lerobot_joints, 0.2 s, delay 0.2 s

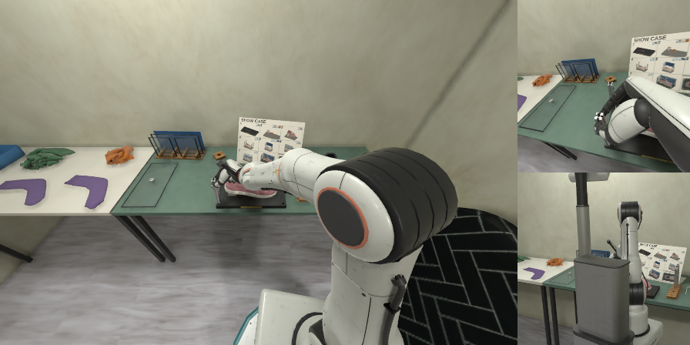R joints -34 13 120 113 17 -73, 539 456 191, -9 70 -71, 99 11 -1, 6, tips 22 46 176, 23 82 178, 10 64 89, -14 61 79, -31 59 72. Torso joints 491. Base. Camera 23 171 763, 72 12 -68, 16 -99 0
{"j1.pos": -33.6, "j2.pos": 12.9, "j3.pos": 120.2, "j4.pos": 113.2, "j5.pos": 17.0, "j6.pos": -72.8, "grip.pos": 4, "thumb_x.pos": 22.0, "thumb_y.pos": 46.2, "thumb_z.pos": 175.9, "index_x.pos": 22.6, "index_y.pos": 81.8, "index_z.pos": 178.2, "middle_x.pos": 9.6, "middle_y.pos": 64.5, "middle_z.pos": 89.4, "ring_x.pos": -14.0, "ring_y.pos": 61.0, "ring_z.pos": 79.5, "little_x.pos": -31.0, "little_y.pos": 59.2, "little_z.pos": 72.0, "t1.pos": 490.7, "forward.pos": 0.0, "left.pos": 0.0, "turn_left.pos": 0.0}

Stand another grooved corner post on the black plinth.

{"j1.pos": -33.7, "j2.pos": 13.4, "j3.pos": 119.7, "j4.pos": 113.9, "j5.pos": 16.9, "j6.pos": -73.4, "grip.pos": 0, "thumb_x.pos": 23.8, "thumb_y.pos": 58.1, "thumb_z.pos": 172.4, "index_x.pos": 24.0, "index_y.pos": 69.5, "index_z.pos": 174.1, "middle_x.pos": 9.5, "middle_y.pos": 63.9, "middle_z.pos": 89.5, "ring_x.pos": -14.4, "ring_y.pos": 60.6, "ring_z.pos": 79.6, "little_x.pos": -30.3, "little_y.pos": 58.9, "little_z.pos": 72.6, "t1.pos": 490.7, "forward.pos": 0.0, "left.pos": 0.0, "turn_left.pos": 0.0}
